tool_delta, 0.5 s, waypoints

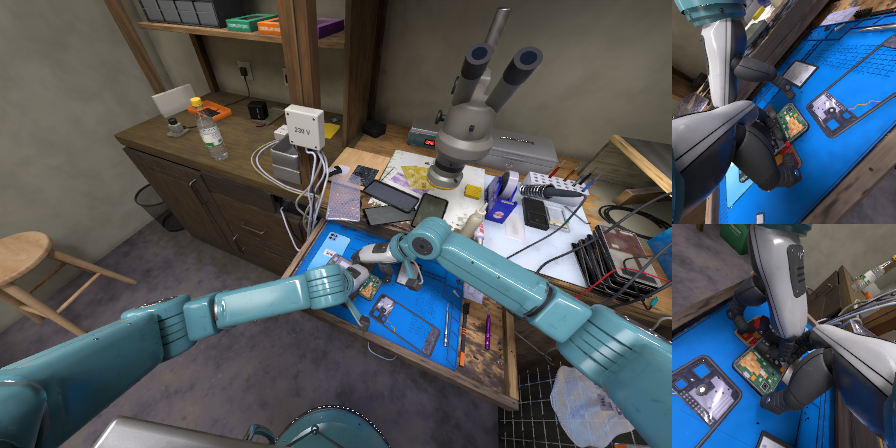R 98 555 302, 6 100 -3, -88 7 47, 64, tips 15 7 124, 21 86 126, 4 87 126. L 48 571 253, -2 100 -3, -54 -4 -84, 14, tips 17 -27 107, 18 -67 107, 6 -43 75. Base. Camera 585, 0 75 66, 100 0 0

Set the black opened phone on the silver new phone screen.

R500501507500500500501t500500500i500500500m500499500 L499501507500500500501t500500500i500500500m500500500 B500500500
